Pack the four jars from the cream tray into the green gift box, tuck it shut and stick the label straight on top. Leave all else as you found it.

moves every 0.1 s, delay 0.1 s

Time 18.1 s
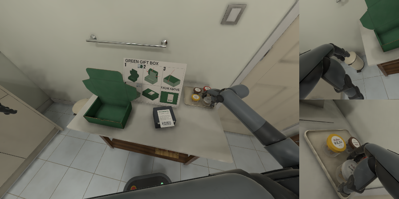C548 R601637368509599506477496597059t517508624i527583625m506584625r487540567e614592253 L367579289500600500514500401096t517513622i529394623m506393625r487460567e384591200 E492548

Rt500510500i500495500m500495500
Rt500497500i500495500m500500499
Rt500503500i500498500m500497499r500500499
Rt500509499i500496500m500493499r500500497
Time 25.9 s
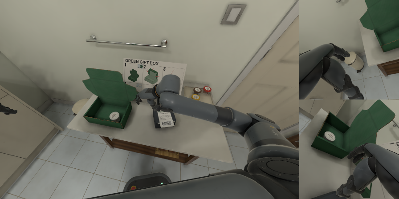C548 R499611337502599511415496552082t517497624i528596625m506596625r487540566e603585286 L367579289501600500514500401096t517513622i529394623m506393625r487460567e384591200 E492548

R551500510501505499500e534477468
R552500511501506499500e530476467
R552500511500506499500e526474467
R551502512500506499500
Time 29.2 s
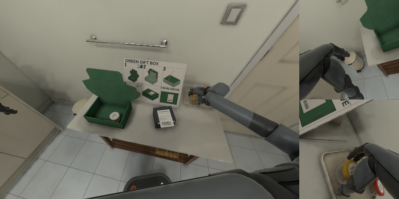C548 R580638374515598514458493591070t517503624i527589625m506590625r487540566e617581263 L367579289500600500514500401096t517513622i529394623m506393625r487460567e385591200 E492548

Rt500511500i499488500m500488500
Rt500510500i500495500m500495500
Rt500497500i500495500m500500499
Rt500504500i500499500m500497499
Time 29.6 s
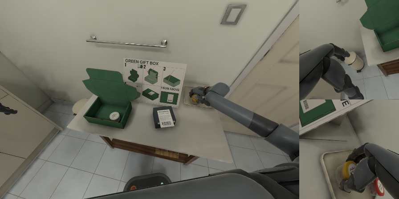C548 R580638374515598514458493591051t517512624i526578625m506581625r487540566e617581263 L367579289500600500514500401096t517513622i529394623m506393625r487460567e385591200 E492548

Rt501510499i500496500m500493499r500500497
Rt501517498i500495499m500492499
R500498500i500494499r500500497
R500489500t501517498i499492499m500489498r500500497
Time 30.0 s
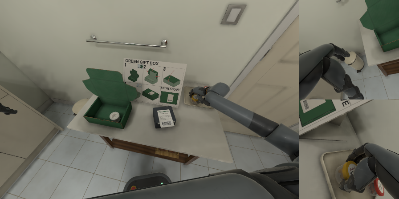C548 R580638374515598514458493591049t517513624i526577625m506580625r487540564e617581263 L367579289500600500514500401096t517513622i529394623m506393625r487460567e385591200 E492548

R500477499r500500497
R496464496500498500500r500500497
R490454493500494500500m500490498r500500497
R480455487500490500500
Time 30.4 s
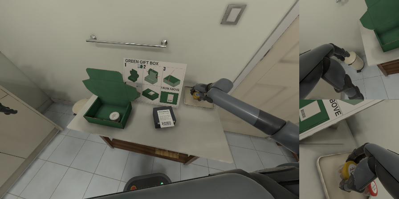C548 R579626373514598515456493590049t517513624i526577625m506580625r487540560e620572262 L367579289500600500514500401096t517513622i529394623m506393625r487460567e384591200 E492548

R472462481500487500500
R465469478500487500500r500501498
R459474478500488500500
R456480479499489500500
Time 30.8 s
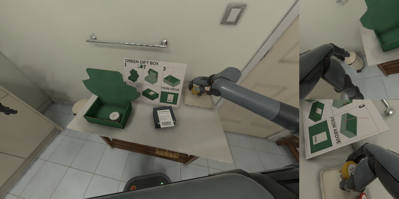C548 R566610364512598518441493580049t517513624i526577625m506580625r487541558e622563261 L367579289500600500514500401096t517513622i529394623m506393625r487460567e385591200 E492548

R454484479499490500500r500502499
R453488480500491500500
R452490480500492501500
R451491481500493501500
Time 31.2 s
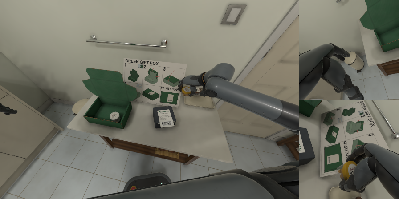C548 R546604355510598519430493571049t517513624i526577625m506580625r486543556e620564266 L367579289500600500514500401096t517513622i529394623m506393625r487460567e385591200 E492548

R451494482500493500500
R450496483500493500500
R449497484499494501500
R449498485499494501500
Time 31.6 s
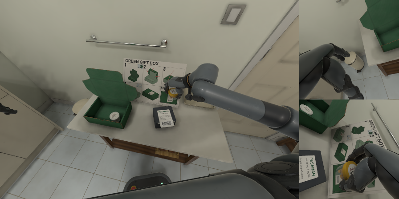C548 R524601347508598520423493563049t517513624i526577625m506580625r486543556e614572278 L367579289500600500514500401096t517513622i529394623m506393625r487460567e385591200 E492548

R449500486500494500500
R449501487500495500500
R449502488500496501500
R448503489500496501500
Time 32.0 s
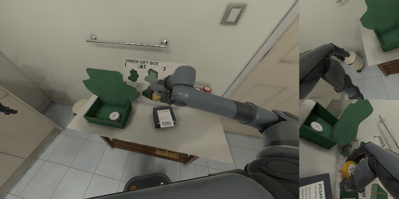C548 R502601341506598520418494557049t517513624i526577625m506580625r486543556e599581293 L367579289500600500514500401096t517513622i529394623m506393625r487460567e385591200 E492548

R448504491500496501500
R448506493500496501500
R448507496500496500500
R448509499500497500500
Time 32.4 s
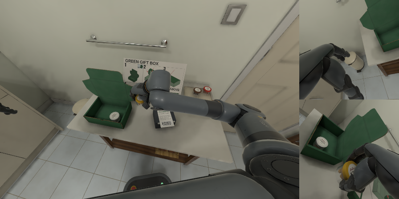C548 R479604337505598520415493552049t517513624i526577625m506580625r486543556e580586304 L367579289500600500514500401096t517513622i529394623m506393625r487460567e385591200 E492548

R449510503501498501500
R451512510
R454514516500499501500
R458517524500500501500
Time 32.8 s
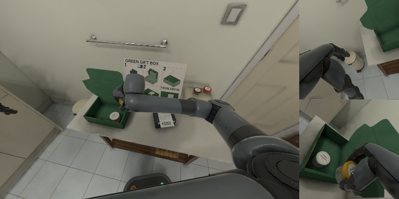C548 R456609340505598520414494550049t517513624i526577625m506580625r486543556e560587310 L367579289500600500514500401096t517513622i529394623m506393625r487460567e385591200 E492548

R465517529500501501500
R480511520
R495503508
L501499499
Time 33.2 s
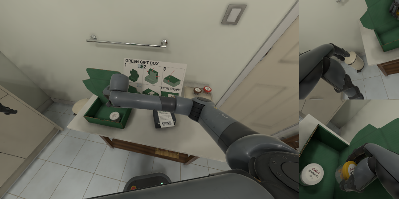C548 R444614348505598520414494550049t517513624i526577625m506580625r486543556e550586310 L367580289500600500514500401096t517513622i529394623m506393625r487460567e385591199 E492548

hold
Rt500517498
hold
R500500501
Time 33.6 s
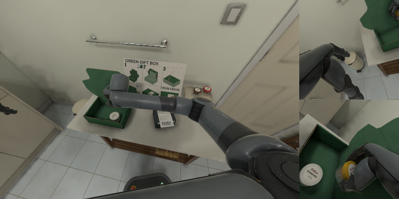C548 R444614349504598520414493550049t517513624i526576625m506580625r486543556e550586310 L367579289500600500514500401096t517513622i529394623m506393625r487460567e385591200 E492548

R501500501
hold
hold
hold
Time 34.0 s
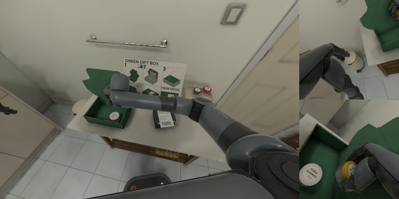C548 R444614349504598520414493550049t516513624i526576625m506580625r486543556e550586310 L367579289500600500514500401096t517513622i529394623m506393625r487460567e385591200 E492548

R500515500
R500530500
R500536500
R500534500
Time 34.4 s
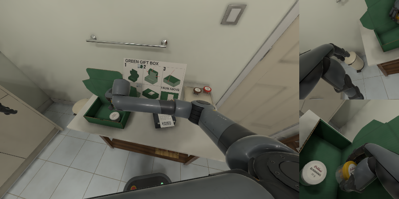C548 R444625350504598520414493551049t516513624i526576625m506580625r486543556e551590308 L367579289500600500514500401096t517513622i529394623m506393625r487460567e385591200 E492548

R500531500e501509495
R500526500
R501520500
R500513499t501513499i500495499m500493499
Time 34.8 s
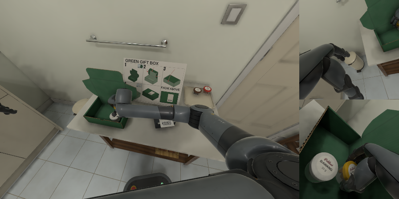C548 R444636349504598520414493550049t516513624i526576625m506580625r486543556e551594306 L367579289500600500514500401096t517513622i529394623m506393625r487460567e385591200 E492548

R500506499t500504500i500498500m500497500
R500502500t500499500i500501500m500501500
Rt500499500i500501500m500501500
R501500500t500499500i500502500m500502500
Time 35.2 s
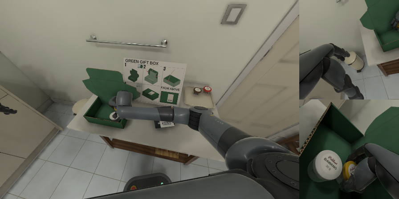C548 R444638349504598520414493550053t516510624i526578625m506582625r486543556e551594305 L367579289500600500514500401096t517513622i529394623m506393625r487460567e385591200 E492548

Rt500498500i500503500m500502500
Rt500495500i501507500m500506500r500499502
Rt501494500i501509500m500506500r500499505
Rt501496500r500499505
Rt500499500r500499505
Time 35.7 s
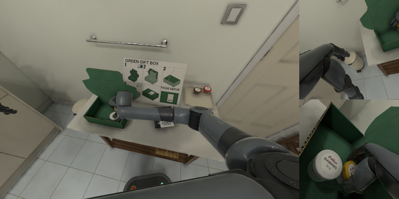C548 R444638349504598520414493550066t517505624i527587625m506588625r487542560e551594305 L367579289500600500514500401096t517513622i529394623m506393625r487460567e385591200 E492548

R500497500r500499505
R500484500r500499505
R501468499t500497500i500504500m500503500
R505457495499500500500t500492500i501508500m500508500
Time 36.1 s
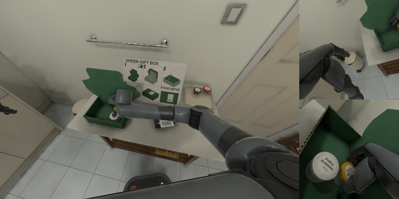C548 R445631349504598520414493550068t516505624i527589625m506589625r487540566e551592307 L367579289500600500514500401096t517513622i529394623m506393625r487460567e385591200 E492548

R511454491497500500500
R525464482495501500500e523490504
R537475475493502501500e535496498
R546484477491504501500
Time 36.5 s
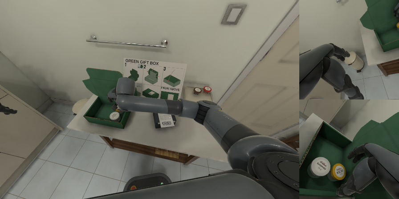C548 R455615342503599514415495552082t516497624i528596625m506596625r487540567e561589308 L367579289501600500514500401096t517513622i529394623m506393625r487460567e385591200 E492548

R551488482491506500500
R553491488492508499500
R554493492493510499500
R556495497494511499500
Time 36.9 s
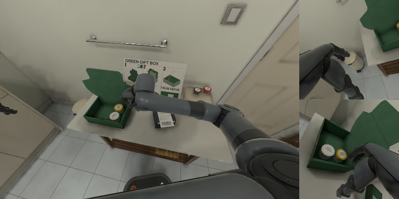C548 R477611336503600502421501562082t516497624i528596625m506596625r487540567e580589302 L367579289501600500514500401096t517513622i529394623m506393625r487460567e385591200 E492548

R557496500495511498500
R556497503495512498500
R556499506495512498500
R555500509496512498500
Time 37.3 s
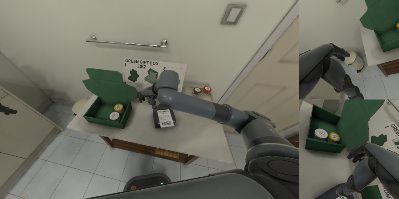C548 R501609337504600495433507574082t516497624i528596625m506596625r487540567e597586291 L367579289501600500514500401096t517513622i529394623m506393625r487460567e385591200 E492548

R555501511497512498500e532483474
R555501513497513498500e530481474
R554502515497512498500
R553503517498512498500
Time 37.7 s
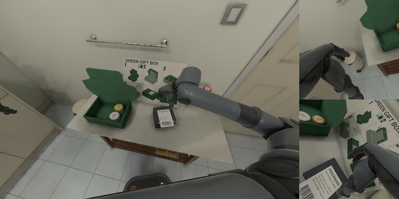C548 R525609342505599490448511585082t516497624i528596625m506596625r487540567e611579279 L367579289501600500514500401096t517513622i529394623m506393625r487460567e384591200 E492548

R552503519499512498500
R552504521500511497500
R551505522500510497500
R550505524500510498500
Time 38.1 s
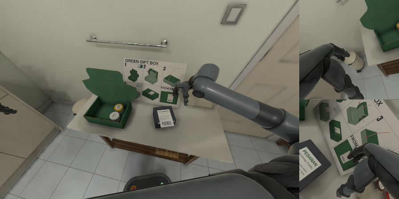C548 R548611351506599488464514592082t516497624i528596625m506596625r487540567e617573270 L367579289500600500514500401096t517513622i529394623m506393625r487460567e384591200 E492548

R548506526501510498500
R546507528502509498500
R545508531503507499500
R543509533504506499500
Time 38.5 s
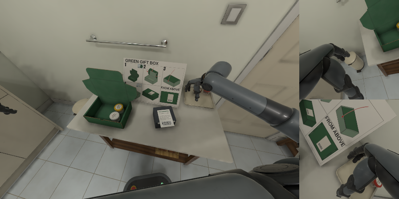C548 R568614364506599489476512596082t516497624i528596625m506596625r487540567e618572268 L367579289500600500514500401096t517513622i529394623m506393625r487460567e384591200 E492548

R540510535505505498500
R535512539506502499500
R531512542507499499500
R525514545508497498500
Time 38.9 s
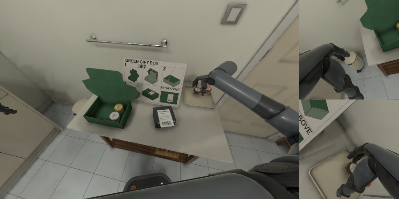C548 R585619381507600497480505598082t516497624i528596625m506596625r487540567e615575274 L367579289500600500514500401096t517513622i529394623m506393625r487460567e384591200 E492548

R519514544509495498500
R509509528507496499500
R502503509
hold
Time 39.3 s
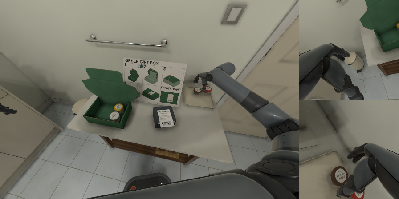C548 R590623393509599505475497597082t516497624i528596625m506596625r487540567e610579280 L367579289500600500514500401096t517513622i529394623m506393625r487460567e384591199 E492548

hold
hold
hold
R500512501
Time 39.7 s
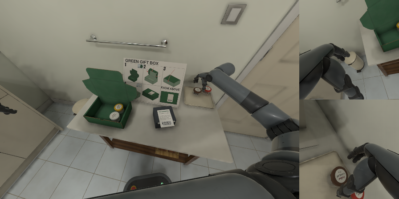C548 R590623394509599506475496597082t516497624i528596625m506596625r487540567e610579280 L367579289500600500514500401096t517513622i529394623m506393625r487460567e384591200 E492548

R501523501
R501526501
R501523501
R500521500
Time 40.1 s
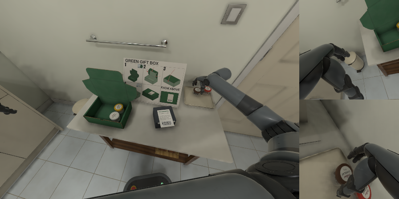C548 R590633394509599506475496597082t516497624i528596625m506596625r487540567e608583280 L367579289500600500514500401096t517513622i529394623m506393625r487460567e384591200 E492548

R500517500
R500510499
hold
hold
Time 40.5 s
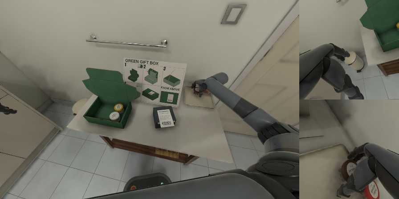C548 R590637394509599506475496597082t516497624i528596625m506596625r487540567e607585280 L367579289500600500514500401096t517513622i529394623m506393625r487460567e384591200 E492548

Rt500502500i500497500m500498500
R500500500t500507500i499492500m500492500
Rt500511500i499488500m500489500
Rt500510500i499488500m500489500
Rt500510500i499489500m500488500
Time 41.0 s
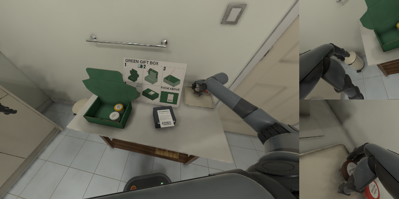C548 R590637394509599506475496597061t516507624i527584625m506585625r487540567e607585280 L367579289500600500514500401096t517513622i529394623m506393625r487460567e384591200 E492548

Rt500510500i500495500m500493500
Rt500509500i500495500m500494500
Rt501501500i500498500m500498499
Rt501507499i500495499m500495498r500500498
Rt501513499i499493499m500492498r500500497
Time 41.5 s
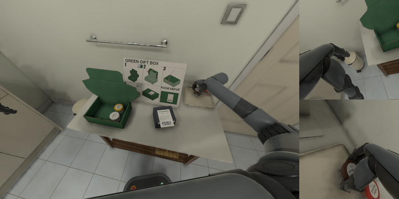C548 R590637394509599506475496597052t517511624i526578625m506580625r487540567e607585280 L367579289500600500514500401096t517513622i529394623m506393625r487460567e384591200 E492548

R500498500t501515498r500500497
R500489500t501517498i499492499m500491498r500500497
R499477499r500500497
R495466491500499500500i499491499m500490498r500500497e512483494
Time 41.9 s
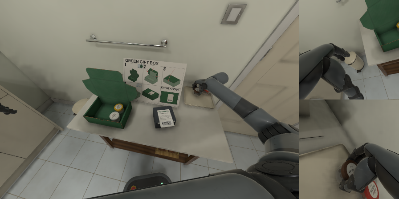C548 R590634394509599506475496597050t517512624i526577625m506579625r487540563e608583279 L367579289500600500514500401096t517513622i529394623m506393625r487460567e384591200 E492548

R489461481500498501500r500500497
R481468470500496501500
R474477462499494502500m500491498r500501497
R469482461499492502500
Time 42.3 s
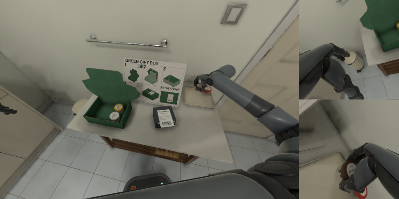C548 R584620384508599507471496596050t517512624i526577625m506579625r487541559e616576271 L367579289500600500514500401096t517513622i529394623m506393625r487460567e384591200 E492548

R465483463499491501500
R462484466499490501500r500501499
R460484469500490501500
R458485471500490501500
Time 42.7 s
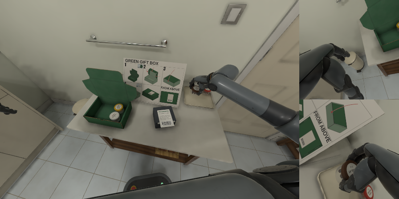C548 R568613368505600507458495591050t517512624i526577625m506579625r487542557e620571264 L367579289500600500514500401096t517513622i529394623m506393625r487460567e384591200 E492548

R456486473499489501500
R454487475499489501500
R453488477500489501500
R451488480500489501500
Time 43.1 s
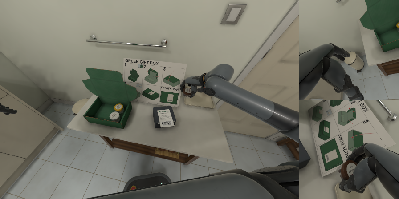C548 R549607357503600508445495583050t517512624i526577625m506579625r486542557e619570265 L367579289500600500514500401096t517513622i529394623m506393625r487460567e384591200 E492548

R451490481500489501500
R450492483500489501500
R449493484500490501500
R449493486500491500500
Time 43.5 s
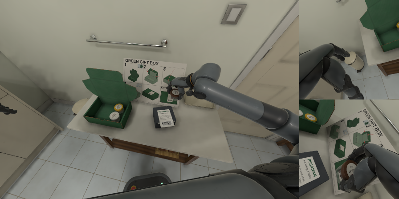C548 R527603348501600509432494573050t517512624i526577625m506579625r486542557e614575276 L367579289500600500514500401096t517513622i529394623m506393625r487460567e384591200 E492548

R448495487500491500500
R448497489501491501500
R448498490501492501500
R447499490500493500500
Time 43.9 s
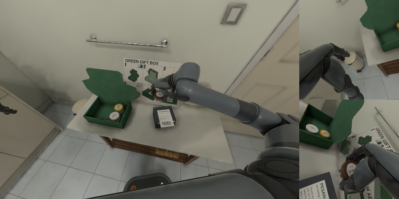C548 R505601343500600510423494563050t517512624i526577625m506579625r486542557e601581290 L367579289500600500514500401096t517513622i529394623m506393625r487460567e384591200 E492548

R447500491500493500500
R447501493500494500500t500517498i500492499r500501500
R447503494500495500500
R447504494501495500500
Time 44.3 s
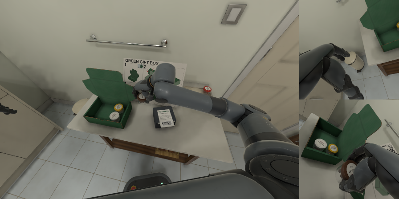C548 R481602339500600509417495556050t516512624i526577625m506579625r486543557e582584303 L367579289500600500514500401096t517513622i529394623m506393625r487460567e384591200 E492548

R447505495501496500500
R448507496500497500500
R448508497500498500500
R448509499
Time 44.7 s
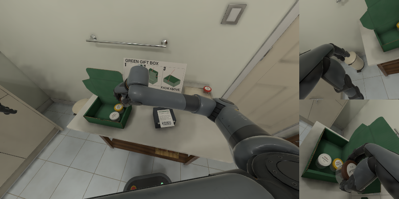C548 R458604337501600510414496551050t516512624i526577625m506579625r486543557e562585310 L367579289500600500514500401096t517513622i529394623m506393625r487460567e384591200 E492548

R448511499500499501500
R448512500
R449513500501500500500
R449514501501501500500
